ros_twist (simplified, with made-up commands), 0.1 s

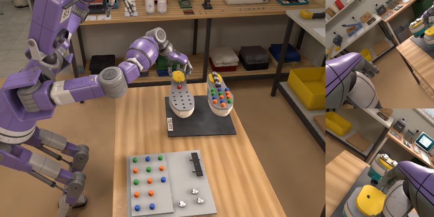R 680 14 176, 0 0 -100, 100 -5 0, 52, tips 15 12 124, 24 79 125, 7 78 125, -10 41 57. L 421 330 358, 0 0 -100, -100 0 0, 96, tips 15 12 123, 21 -106 124, 4 -106 125, -13 -107 122. Base. Camera 494 -1205 911, 7 79 -60, 100 -10 -1

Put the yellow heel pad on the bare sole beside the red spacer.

right_twist: {linear: {x: 0.001, y: 0.002, z: -0.016}, angular: {x: 0.00, y: 0.00, z: 0.00}}
right_gripper: {position: 0.037}
right_thumb: {thumb_x: 0.000, thumb_y: 0.000, thumb_z: 0.000}
right_index: {index_x: 0.000, index_y: 0.000, index_z: 0.000}
right_middle: {middle_x: 0.000, middle_y: 0.000, middle_z: 0.000}
right_ring: {ring_x: 0.000, ring_y: 0.000, ring_z: 0.000}
left_twist: {linear: {x: 0.000, y: 0.000, z: 0.000}, angular: {x: 0.00, y: 0.00, z: 0.00}}
left_gripper: {position: 0.096}
left_thumb: {thumb_x: 0.000, thumb_y: 0.000, thumb_z: 0.000}
left_index: {index_x: 0.000, index_y: 0.000, index_z: 0.000}
left_middle: {middle_x: 0.000, middle_y: 0.000, middle_z: 0.000}
left_ring: {ring_x: 0.000, ring_y: 0.000, ring_z: 0.000}
cmd_vel: {linear: {x: 0.000, y: 0.000}, angular: {z: 0.00}}
